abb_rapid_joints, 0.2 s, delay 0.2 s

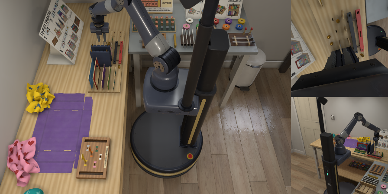R joints 37 50 75 0 56 -131, 473 -314 153, 0 1 -100, -100 -6 0, 26. Torso joints 579. Base. Camera 104 876 1293, 4 -56 -83, -100 -7 0
MoveAbsJ [37.3,49.9,74.6,0.3,55.7,-131.2], vmax, fine, tool0;
g_MoveTo 26.1;
Set_torso [579.4];
Set_base [0.0,0.0,0.0];

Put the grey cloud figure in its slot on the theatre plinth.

MoveAbsJ [37.3,50.3,74.7,0.2,55.1,-131.0], vmax, fine, tool0;
Set_base [0.1,-0.2,0.0];
